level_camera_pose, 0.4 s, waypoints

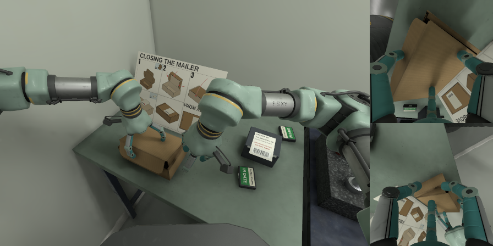R 22 424 295, -21 96 16, -98 -20 -7, 46, tips 0 -31 147, 27 16 146, -27 16 146. L -147 480 409, 6 99 10, -55 -5 83, 116, tips 0 65 147, 59 -34 146, -57 -31 147. Base. Camera 574, 0 69 72, 100 0 0
R506606324479596516402480493046t500500500i500500500m500500500 L463620352506599510445495583116t500500500i500500500m500500500 B500500500

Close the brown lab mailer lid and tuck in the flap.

L463622351499600498445501583114t500501500i496502501m499497500
